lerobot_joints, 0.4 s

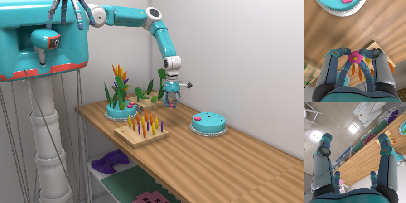R joints 105 18 -50 69 97 -115 -12, 419 21 604, 0 0 -100, 0 100 0, 126, tips 0 -73 123, 72 0 123, 0 72 123, -72 0 123. L joints -5 86 -35 101 -103 52 14, 253 564 143, -1 0 -100, 100 -1 -1, 29, tips 0 22 123, 22 0 123, 0 -20 123, -20 0 123. Torso joints 679. Base. Camera 1392 -342 738, -76 53 -37, 57 82 -1
{"right_j1.pos": 105.2, "right_j2.pos": 17.5, "right_j3.pos": -50.2, "right_j4.pos": 69.3, "right_j5.pos": 96.9, "right_j6.pos": -115.4, "right_j7.pos": -12.0, "right_grip.pos": 100, "right_thumb_x.pos": 0.0, "right_thumb_y.pos": -72.6, "right_thumb_z.pos": 123.2, "right_index_x.pos": 72.4, "right_index_y.pos": 0.0, "right_index_z.pos": 123.3, "right_middle_x.pos": 0.0, "right_middle_y.pos": 72.4, "right_middle_z.pos": 123.3, "right_ring_x.pos": -72.4, "right_ring_y.pos": 0.0, "right_ring_z.pos": 123.3, "left_j1.pos": -4.9, "left_j2.pos": 86.5, "left_j3.pos": -35.2, "left_j4.pos": 100.6, "left_j5.pos": -102.6, "left_j6.pos": 52.1, "left_j7.pos": 13.9, "left_grip.pos": 23, "left_thumb_x.pos": 0.0, "left_thumb_y.pos": 22.1, "left_thumb_z.pos": 123.0, "left_index_x.pos": 22.3, "left_index_y.pos": 0.0, "left_index_z.pos": 123.0, "left_middle_x.pos": 0.0, "left_middle_y.pos": -20.5, "left_middle_z.pos": 123.1, "left_ring_x.pos": -20.1, "left_ring_y.pos": 0.0, "left_ring_z.pos": 122.6, "t1.pos": 679.1, "forward.pos": 0.0, "left.pos": 0.0, "turn_left.pos": 0.0}

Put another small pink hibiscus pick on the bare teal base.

{"right_j1.pos": 105.2, "right_j2.pos": 17.5, "right_j3.pos": -50.2, "right_j4.pos": 69.3, "right_j5.pos": 96.9, "right_j6.pos": -115.4, "right_j7.pos": -12.0, "right_grip.pos": 100, "right_thumb_x.pos": 0.0, "right_thumb_y.pos": -72.5, "right_thumb_z.pos": 123.2, "right_index_x.pos": 72.3, "right_index_y.pos": 0.0, "right_index_z.pos": 123.3, "right_middle_x.pos": 0.0, "right_middle_y.pos": 72.3, "right_middle_z.pos": 123.3, "right_ring_x.pos": -72.3, "right_ring_y.pos": 0.0, "right_ring_z.pos": 123.3, "left_j1.pos": -1.9, "left_j2.pos": 81.3, "left_j3.pos": -33.7, "left_j4.pos": 85.5, "left_j5.pos": -96.8, "left_j6.pos": 54.5, "left_j7.pos": 28.5, "left_grip.pos": 12, "left_thumb_x.pos": 0.0, "left_thumb_y.pos": 9.9, "left_thumb_z.pos": 117.6, "left_index_x.pos": 6.0, "left_index_y.pos": 0.0, "left_index_z.pos": 115.8, "left_middle_x.pos": 0.0, "left_middle_y.pos": -3.3, "left_middle_z.pos": 114.9, "left_ring_x.pos": -5.2, "left_ring_y.pos": 0.0, "left_ring_z.pos": 115.6, "t1.pos": 679.1, "forward.pos": -0.2, "left.pos": 0.0, "turn_left.pos": 0.0}
